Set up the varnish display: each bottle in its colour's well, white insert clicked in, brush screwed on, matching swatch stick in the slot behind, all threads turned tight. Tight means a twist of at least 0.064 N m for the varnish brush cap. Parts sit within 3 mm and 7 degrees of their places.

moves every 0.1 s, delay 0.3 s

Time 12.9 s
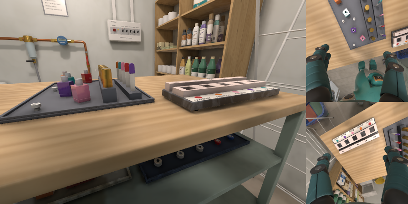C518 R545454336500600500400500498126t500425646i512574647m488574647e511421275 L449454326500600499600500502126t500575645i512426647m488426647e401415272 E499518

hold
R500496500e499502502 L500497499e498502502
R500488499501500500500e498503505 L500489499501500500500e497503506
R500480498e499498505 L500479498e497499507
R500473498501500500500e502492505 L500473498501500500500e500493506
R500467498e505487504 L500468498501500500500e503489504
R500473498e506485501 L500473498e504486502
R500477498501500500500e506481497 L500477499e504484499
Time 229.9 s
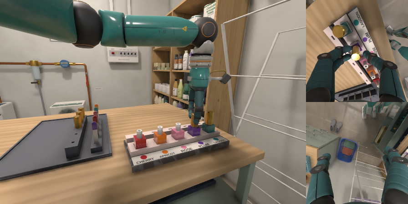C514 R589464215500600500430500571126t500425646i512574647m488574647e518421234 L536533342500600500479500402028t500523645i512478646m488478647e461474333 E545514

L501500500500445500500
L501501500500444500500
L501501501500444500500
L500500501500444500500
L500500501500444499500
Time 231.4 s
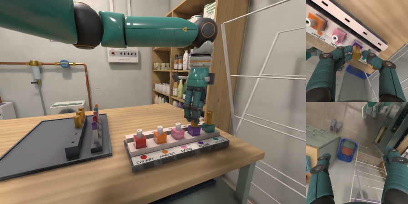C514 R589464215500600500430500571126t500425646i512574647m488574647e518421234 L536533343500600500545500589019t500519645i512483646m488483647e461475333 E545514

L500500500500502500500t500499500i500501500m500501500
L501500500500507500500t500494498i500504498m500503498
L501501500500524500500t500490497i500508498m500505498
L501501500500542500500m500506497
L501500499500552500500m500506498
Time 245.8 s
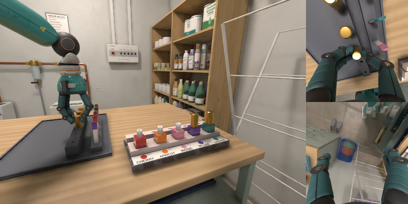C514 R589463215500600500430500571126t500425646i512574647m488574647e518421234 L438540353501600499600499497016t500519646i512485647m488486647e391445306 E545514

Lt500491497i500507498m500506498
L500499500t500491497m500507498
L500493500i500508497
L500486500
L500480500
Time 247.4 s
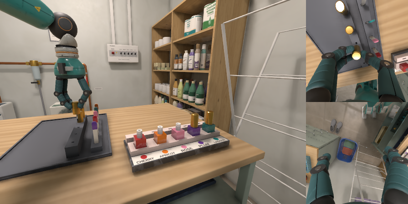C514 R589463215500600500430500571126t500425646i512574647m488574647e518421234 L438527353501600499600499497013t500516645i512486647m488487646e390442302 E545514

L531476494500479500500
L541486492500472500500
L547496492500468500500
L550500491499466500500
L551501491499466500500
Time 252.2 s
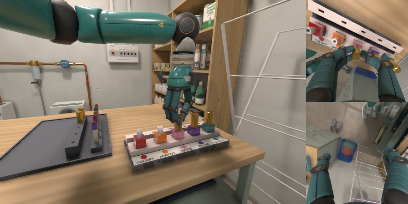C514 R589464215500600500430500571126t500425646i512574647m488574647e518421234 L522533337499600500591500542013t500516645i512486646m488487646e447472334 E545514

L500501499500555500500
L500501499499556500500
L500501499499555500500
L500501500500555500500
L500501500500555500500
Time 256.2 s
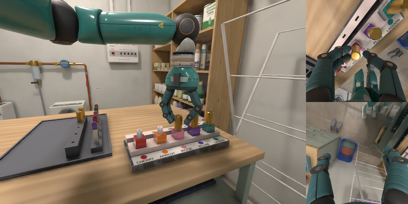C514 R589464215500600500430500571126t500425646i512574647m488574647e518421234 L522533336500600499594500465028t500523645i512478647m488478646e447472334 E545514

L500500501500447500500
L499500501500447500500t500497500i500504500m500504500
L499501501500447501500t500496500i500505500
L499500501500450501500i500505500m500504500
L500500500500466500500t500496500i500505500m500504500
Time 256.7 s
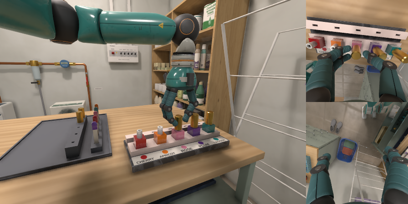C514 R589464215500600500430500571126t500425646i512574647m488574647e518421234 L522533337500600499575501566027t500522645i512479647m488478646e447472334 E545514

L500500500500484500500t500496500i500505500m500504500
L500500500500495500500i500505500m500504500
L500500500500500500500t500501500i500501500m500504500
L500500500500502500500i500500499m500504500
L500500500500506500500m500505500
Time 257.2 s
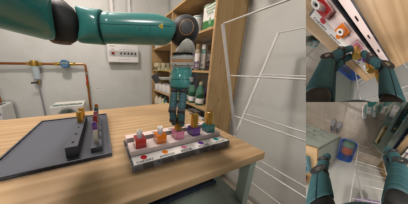C514 R589464215500600500430500571126t500425646i512574647m488574647e518421234 L522533337499600499533501594016t500518645i512484647m488484646e447472334 E545514

L500500500500525500500t500499500i500502499m500499500
L501500499500545500500t500493498i500506499m500502499
L501501499500554500500t500490497i500508498m500504498
L501501499500556500500t500489496i500510497m500507497
L500500499500556500500t500489496i500511496m500508497e500497500
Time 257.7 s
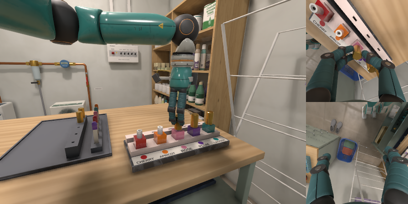C514 R589464215500600500430500571126t500425646i512574647m488574647e518421234 L522533337499600499563501577015t500518645i512485647m488487646e447472334 E545514

L500500499500557500500m500509497
L500500499500557500500t500489496i500512496
L501500499499556500500
L500500499499556500500t500488495m500507497
L500500499500556500500
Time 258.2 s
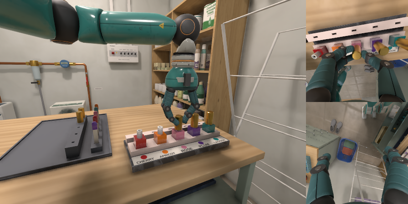C514 R589464215500600500430500571126t500425646i512574647m488574647e518421234 L522534337499600500599501485012t500517645i512486647m488488646e447472334 E545514

L499501499500557500500
L499501499499557500500
L499500499499557500500
L499500499499556500500
L499501500500556500500
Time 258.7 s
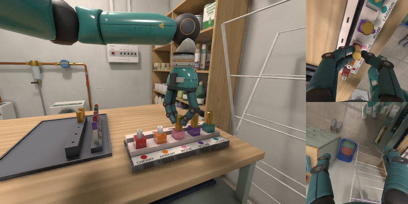C514 R589464215500600500430500571126t500425646i512574647m488574647e518421234 L522534336499600500546500411012t500517645i512486647m488489646e447473334 E545514

L499501500500556500500
L499500500499556500500
L499500501499556500500e499497500
L499501501499556500500
L499500500500553500500
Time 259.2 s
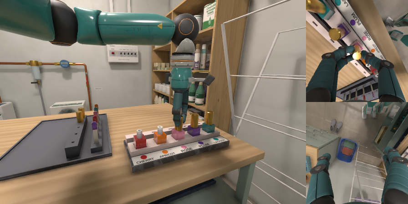C514 R589464215500600500430500571126t500425646i512574647m488574647e518421234 L521534336500600500438499421012t500517645i512486647m488489646e446473334 E545514

L500500500500534500500
hold
hold
L500500500500500500500
hold
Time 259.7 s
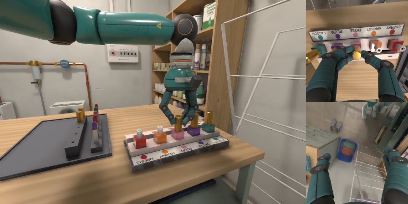C514 R589464215500600500430500571126t500425646i512574647m488574647e518421234 L521534336500600499402500480012t500517645i512486647m488489646e446472334 E545514

Lt500491497i500509497m500505499
L500500500500499500500t500497499i500503499m500502500
L500500500500498500500t500501500i500499500m500499500
L500501500500497500500t500502500i500498500m500498500
L499501500500495500500t500503500i500497500m500497500
L500501500500489501500t500504500i500496500m500496500
L500500499500481500500t500505500i500493500m500492500
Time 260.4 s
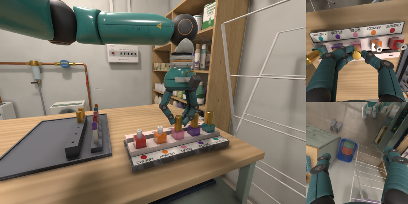C514 R589464215500600500430500571126t500425646i512574647m488574647e518421234 L521534336500600499402500479015t500518645i512485647m488487646e446472334 E545514

L501500499500466500500t500503500i500495500m500492500
L500500499500453500500t500501500m500495500
L501500499500446500500
L501500500500444500500
L501500500500445500500e501497500
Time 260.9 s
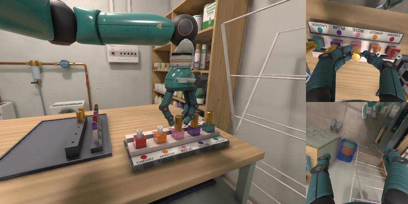C514 R589464215500600500430500571126t500425646i512574647m488574647e518421234 L521534336499600499418499442027t500523645i512478647m488479646e446473334 E545514

L501500500500445500500
L501499500501444500500
L501500500500445500500
L501500500500445500500
L501500500500444500500
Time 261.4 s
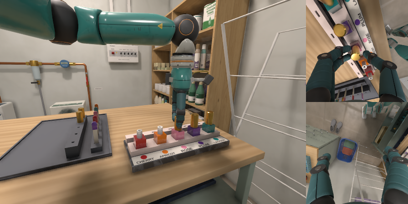C514 R589464215500600500430500571126t500425646i512574647m488574647e518421234 L522534336499600499507499400028t500523645i512478647m488478646e447472334 E545514

L501500501501445500500
L500500501500445500500
L500500501500444500500e500497500
L500500501500444500500
L500500501500445500500
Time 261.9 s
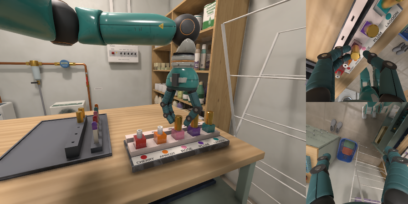C514 R589464215500600500430500571126t500425646i512574647m488574647e518421234 L522534336500600499593500463028t500523645i512478647m488478646e447473334 E545514

L500500501500445500500
L500500501501445500500
L499500501501445500500
L499500501500445500500
L499500501500444500500t500496500i500505499m500503500e500497500
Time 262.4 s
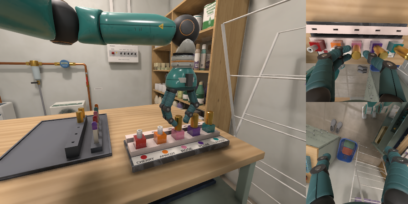C514 R589464215500600500430500571126t500425646i512574647m488574647e518421234 L522534337500600499580501560028t500523645i512478647m488478646e447472334 E545514

L499500500500444500500t500495500i500506499m500504500
L499500500500448500500
L500500500500465500500t500495500i500505500m500504500
L500500500500483500500t500495500i500504500m500504500
Lt500498500i500504500m500504500
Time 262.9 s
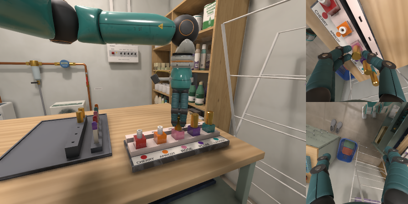C514 R589464215500600500430500571126t500425646i512574647m488574647e518421234 L521534337499600499492500600020t500519645i512482646m488481646e447472334 E545514

Lt500501500i500499500m500504500
L500500500500502500500m500504500
L500500500500507500500m500502500
L500500500500525500500t500491497i500506498m500503498
L501501500500544500500t500486495i500510497m500506497
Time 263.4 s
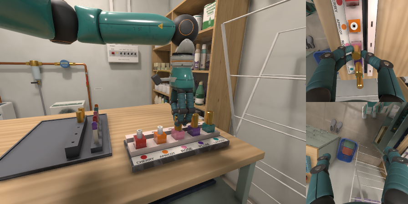C514 R589464215500600500430500571126t500425646i512574647m488574647e518421234 L521534337499600499478500598017t500518646i512483647m488486647e447472334 E545514

L501501500499554500500t500489496i500509497m500505498
L501500499499557500500t500489496i500510497m500507498
L501500499500557500500t500487495i500512496m500509497
L501500499500556500500t500486494i500513495m500510496
L500500499500556500500t500484493i500514495m500511496
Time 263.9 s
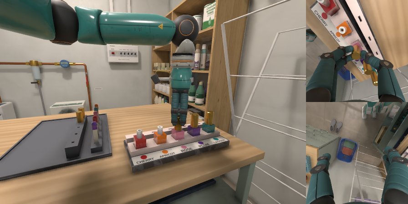C514 R589464215500600500430500571126t500425646i512574647m488574647e518421234 L522534337499600499542501591013t500515645i512484646m488487646e447472334 E545514

L500500499500556500500t500482492i500516494m500512495e500497500
L500500499500556500500
L500500499500556500500m500512495
L500500499500557500500
L500500499499556500500
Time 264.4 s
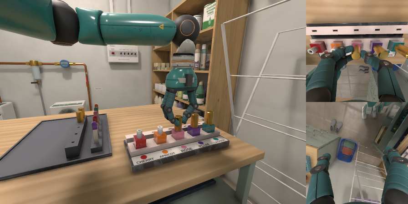C514 R589464215500600500430500571126t500425646i512574647m488574647e518421234 L522534337499600499600501509012t500515645i512485646m488487646e448472334 E545514

L500500499499556500500
L499500499500557500500
L499500499500557500500
L499500499499556500500
L499500500499556500500
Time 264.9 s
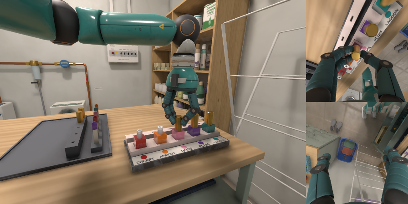C514 R589464215500600500430500571126t500425646i512574647m488574647e518421234 L522534336499600499559500419012t500515645i512484646m488487646e447473334 E545514

L499500500499557500500
L499500500500557500500
L499500500500553500500
L500500500499533500500
L500500500499512500500
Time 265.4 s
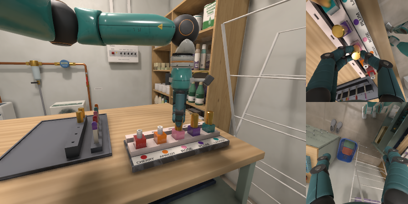C514 R589464215500600500430500571126t500425646i512574647m488574647e518421234 L521534336499600500450499413012t500515645i512484646m488487646e447473334 E545514

hold
L500500499
Lt500487495i500513496m500509497
Lt500496498i500504499m500503499
Lt500501500i500499500m500499500
Lt500502500i500498500m500498500
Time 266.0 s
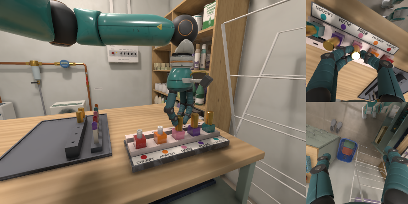C514 R589464215500600500430500571126t500425646i512574647m488574647e518421234 L521534336500600499428499431011t500515645i512484646m488488646e446473334 E545514

Lt500503500i500497500m500496500
Lt500504500i500496500m500495500
Lt500507500i500493500m500490501
Lt500505500i500496500m500492501
hold
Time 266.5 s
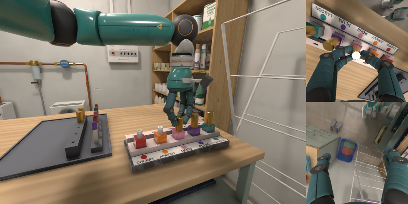C514 R589464215500600500430500571126t500425646i512574647m488574647e518421234 L521534336500600499427499431019t500519645i512481647m488485646e446473334 E545514

Lm500498500
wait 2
Lt500495500i500506500m500504500
hold
Lm500504500
Lt500495500i500506500m500504500
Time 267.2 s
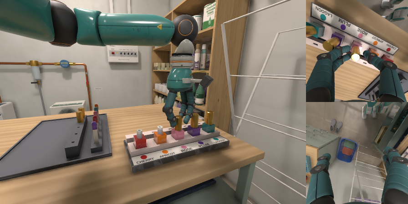C514 R589464215500600500430500571126t500425646i512574647m488574647e518421234 L521534336500600499427499431029t500523645i512477647m488477646e446473334 E545514

Lt500495500i500506500m500504500
Li500506500m500504500
Lt500501500i500506500m500499500
Lt500493497i500505497m500505498
Lt500486494i500510495m500510496
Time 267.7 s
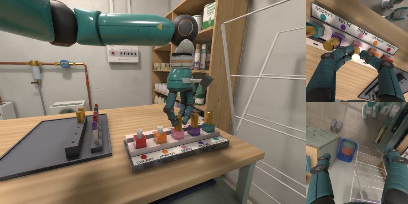C514 R589464215500600500430500571126t500425646i512574647m488574647e518421234 L521534336500600499427499431015t500516646i512485647m488482647e446473334 E545514

Lt500485494
L500500500500508500500m500510497
L500499500500523500500t500488495e500496500
L500499500500533500500
L500500501500536500500t500487494i500509496m500511496
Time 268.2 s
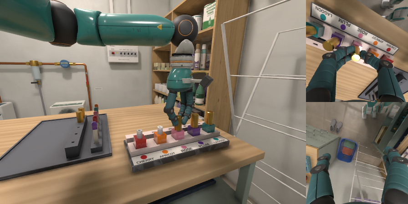C514 R589464215500600500430500571126t500425646i512574647m488574647e518421234 L521534336500600499424499434012t500514645i512488646m488483646e446473334 E545514

L500500501500529500500t500485494i500512496m500512496
L500500500500515500500t500483492i500515494
Lt500482492m500513495
hold
hold
